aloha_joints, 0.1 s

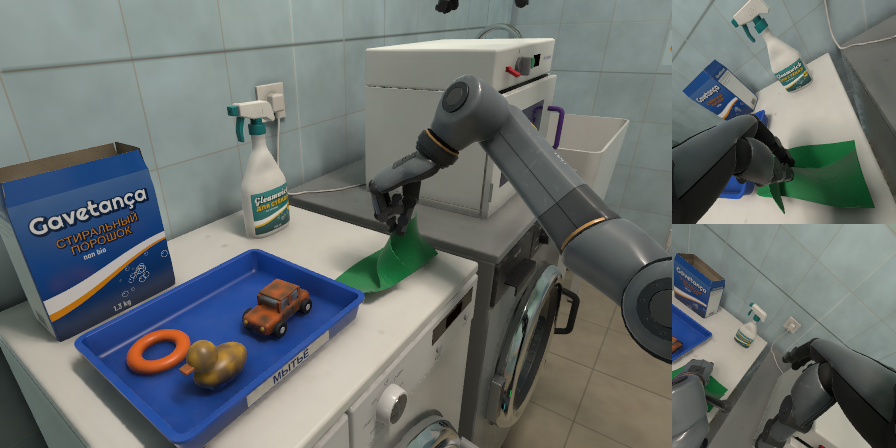R joints 99 46 -57 98 -107 98 -110, 501 35 417, 0 0 -100, 100 0 0, 96, tips 17 -13 122, 29 106 123, 6 107 125, -18 107 121. L joints 13 18 -28 111 -9 -95 58, 550 184 87, -2 0 -100, -89 -46 2, 0, tips 15 -39 125, 24 -52 125, 6 -45 64, -14 -43 56. Torso joints 723. Camera 212 734 396, 59 -69 -43, -77 -63 -4
[0.232, 0.321, -0.485, 1.932, -0.150, -1.650, 1.008, 0.00, 0.015, -0.039, 0.125, 0.024, -0.052, 0.125, 0.006, -0.045, 0.064, -0.014, -0.043, 0.056, 1.728, 0.801, -0.993, 1.707, -1.864, 1.710, -1.927, 1.00, 0.017, -0.013, 0.122, 0.029, 0.106, 0.123, 0.006, 0.107, 0.125, -0.018, 0.107, 0.121, 0.723]

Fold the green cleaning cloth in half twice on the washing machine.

[0.274, 0.320, -0.466, 1.929, -0.079, -1.726, 0.929, 0.00, 0.018, -0.052, 0.121, 0.023, -0.039, 0.121, 0.006, -0.045, 0.064, -0.013, -0.043, 0.056, 1.728, 0.801, -0.993, 1.707, -1.864, 1.710, -1.927, 1.00, 0.017, -0.013, 0.122, 0.029, 0.106, 0.124, 0.006, 0.107, 0.125, -0.018, 0.107, 0.121, 0.723]
